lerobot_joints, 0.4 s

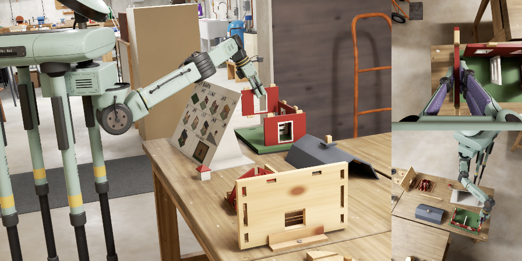R joints -26 112 -102 53 -89 81 60, 726 558 178, 43 14 -89, 32 -95 0, 8. Torso joints 611. Base. Camera 711 -1632 614, -12 96 -26, 99 11 -7
{"j1.pos": -26.4, "j2.pos": 111.7, "j3.pos": -101.8, "j4.pos": 52.7, "j5.pos": -89.1, "j6.pos": 80.6, "j7.pos": 60.3, "grip.pos": 7, "t1.pos": 610.9, "forward.pos": 0.0, "left.pos": 0.0, "turn_left.pos": 0.0}

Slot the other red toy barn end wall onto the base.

{"j1.pos": -21.7, "j2.pos": 110.3, "j3.pos": -102.5, "j4.pos": 60.4, "j5.pos": -90.5, "j6.pos": 77.3, "j7.pos": 64.0, "grip.pos": 0, "t1.pos": 611.0, "forward.pos": 0.0, "left.pos": 0.0, "turn_left.pos": 0.0}
